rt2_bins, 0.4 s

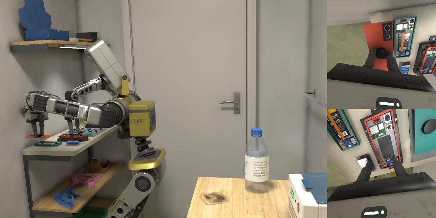R 387 -118 67, 1 -1 -100, -13 -99 1, 56. L 518 46 86, 0 0 -100, -38 -93 0, 30. Base. Camera -481 1592 481, 18 -97 -16, -98 -18 -4

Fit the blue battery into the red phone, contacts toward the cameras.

0 114 178 122 129 130 145 126 128 128 128 128 128 128 208 128 128 128
